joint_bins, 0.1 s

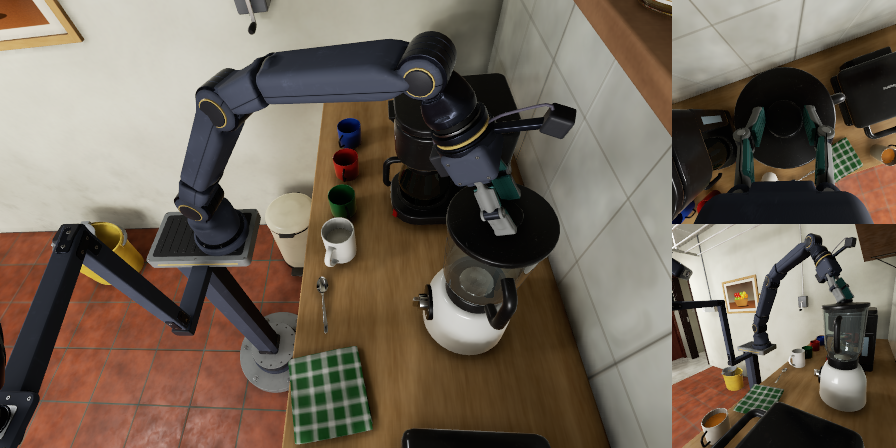R joints 13 30 -10 49 7 70 -4, 672 -179 390, 51 -16 -85, -30 -96 0, 50. Camera 511 -492 796, -13 58 -80, 99 5 -13

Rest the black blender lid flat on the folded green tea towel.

129 130 128 122 128 132 128 107
